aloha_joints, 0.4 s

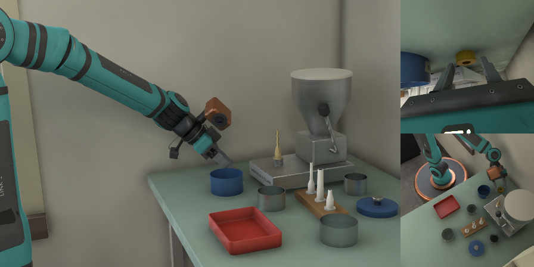R joints -26 -4 125 -52 37 80, 654 172 27, 65 -21 -73, 29 96 -1, 56. Camera 97 -1112 495, 34 91 -26, 93 -36 -5
[-0.453, -0.073, 2.186, -0.913, 0.639, 1.399, 0.51]

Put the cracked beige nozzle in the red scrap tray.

[-0.422, -0.104, 2.114, -0.988, 0.764, 1.486, 0.33]
